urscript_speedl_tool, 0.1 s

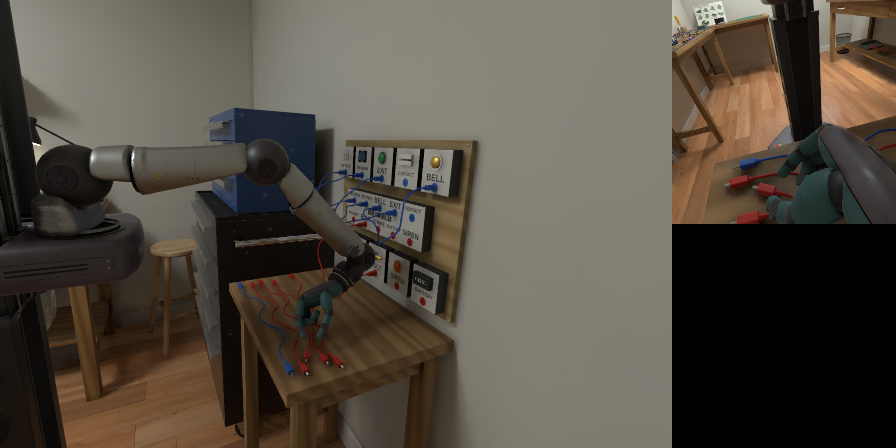R -40 414 680, -1 70 -72, -100 0 1, 11, tips 15 28 124, 15 65 125, 6 43 74, -10 40 66, -22 40 59. Base. Camera 456, 1 23 97, 100 -4 0

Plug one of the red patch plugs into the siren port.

speedl(in_tool([0.000, 0.000, 0.000, 0.00, 0.00, 0.00]), a=5)
rq_move(226)
set_thumb([0.000, 0.000, 0.000])
set_index([0.000, 0.000, 0.000])
set_middle([0.000, 0.000, 0.000])
set_ring([0.000, 0.000, 0.000])
set_little([0.000, 0.000, 0.000])
set_base([0.000, 0.000, 0.00])
